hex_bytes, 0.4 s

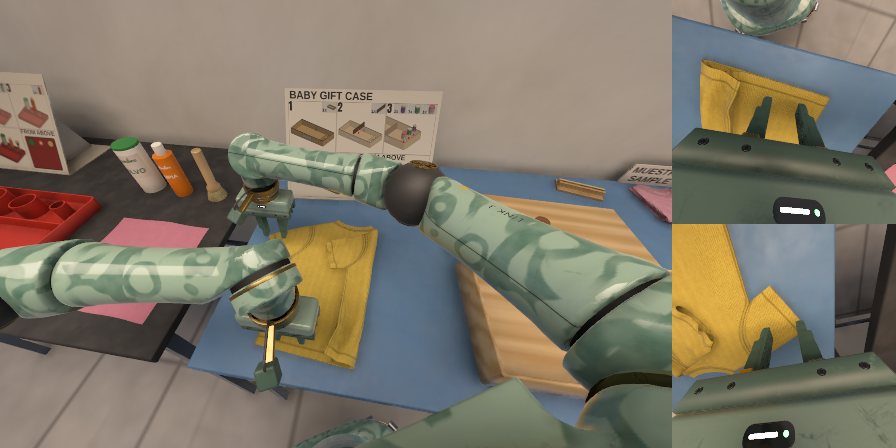R -149 446 377, 0 100 -1, -99 1 14, 34. L -82 447 137, 1 100 0, -99 1 15, 34. Base. Head -18 48. Camera 495, 0 74 67, 100 0 0

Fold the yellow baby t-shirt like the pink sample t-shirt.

80981687F7E78097FDB0980F968853800800800B08800800800800800
